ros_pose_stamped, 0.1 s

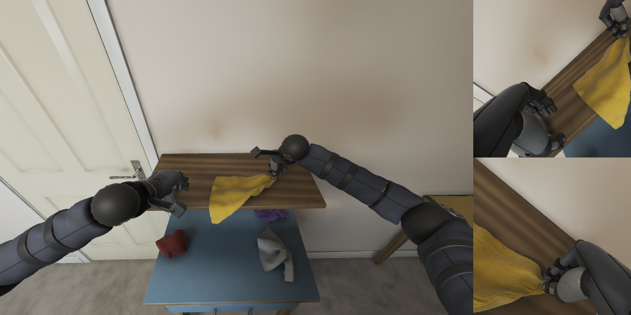R 643 -138 1164, 1 0 -100, 100 4 1, 0, tips 15 37 125, 21 49 125, 4 48 126, -12 47 122, -28 49 109. L 491 164 1219, 29 -7 -95, -93 19 -30, 36, tips 15 -21 124, 21 -72 126, 4 -72 125, -12 -72 121, -28 -74 109. Base. Head 0 38. Camera 135 1 1638, 79 0 -62, 0 -100 0
right_pose: {position: {x: 0.6426, y: -0.1377, z: 1.1637}, orientation: {x: 0.694, y: 0.720, z: 0.003, w: 0.005}}
right_gripper: {position: 0.0000}
right_thumb: {thumb_x: 0.0145, thumb_y: 0.0367, thumb_z: 0.1252}
right_index: {index_x: 0.0213, index_y: 0.0491, index_z: 0.1253}
right_middle: {middle_x: 0.0042, middle_y: 0.0483, middle_z: 0.1260}
right_ring: {ring_x: -0.0123, ring_y: 0.0469, ring_z: 0.1217}
right_little: {little_x: -0.0275, little_y: 0.0490, little_z: 0.1087}
left_pose: {position: {x: 0.4908, y: 0.1644, z: 1.2194}, orientation: {x: -0.624, y: 0.766, z: -0.119, w: 0.093}}
left_gripper: {position: 0.0357}
left_thumb: {thumb_x: 0.0153, thumb_y: -0.0214, thumb_z: 0.1242}
left_index: {index_x: 0.0212, index_y: -0.0723, index_z: 0.1257}
left_middle: {middle_x: 0.0038, middle_y: -0.0720, middle_z: 0.1255}
left_ring: {ring_x: -0.0123, ring_y: -0.0724, ring_z: 0.1213}
left_little: {little_x: -0.0276, little_y: -0.0744, little_z: 0.1090}
base: {forward: 0.0000, left: 0.0000, turn_left: 0.000}
head: {pan: -0.001, tilt: 0.664}

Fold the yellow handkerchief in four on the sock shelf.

right_pose: {position: {x: 0.6435, y: -0.1484, z: 1.1630}, orientation: {x: 0.685, y: 0.729, z: 0.004, w: 0.005}}
right_thumb: {thumb_x: 0.0165, thumb_y: 0.0523, thumb_z: 0.1203}
right_index: {index_x: 0.0202, index_y: 0.0410, index_z: 0.1224}
right_middle: {middle_x: 0.0046, middle_y: 0.0436, middle_z: 0.1235}
right_ring: {ring_x: -0.0123, ring_y: 0.0473, ring_z: 0.1216}
right_little: {little_x: -0.0275, little_y: 0.0491, little_z: 0.1087}
left_pose: {position: {x: 0.5164, y: 0.1547, z: 1.2248}, orientation: {x: -0.648, y: 0.754, z: -0.083, w: 0.071}}
left_gripper: {position: 0.0356}
left_thumb: {thumb_x: 0.0152, thumb_y: -0.0213, thumb_z: 0.1245}
left_index: {index_x: 0.0212, index_y: -0.0717, index_z: 0.1259}
left_middle: {middle_x: 0.0038, middle_y: -0.0715, middle_z: 0.1247}
left_ring: {ring_x: -0.0122, ring_y: -0.0723, ring_z: 0.1217}
left_little: {little_x: -0.0275, little_y: -0.0743, little_z: 0.1089}
head: {pan: 0.000, tilt: 0.663}
